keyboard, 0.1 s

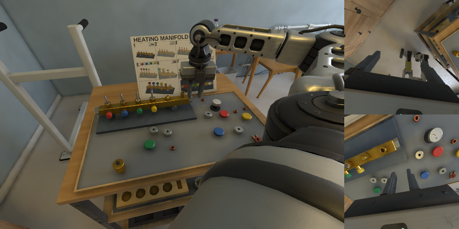R 85 327 458, -1 100 0, 100 1 7, 28. L -425 197 -60, 0 100 0, 69 0 73, 110. Base. Head -47 43. Camera 1270, 0 69 73, 100 0 0

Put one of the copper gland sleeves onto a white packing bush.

R> d25 f5 w5 e1
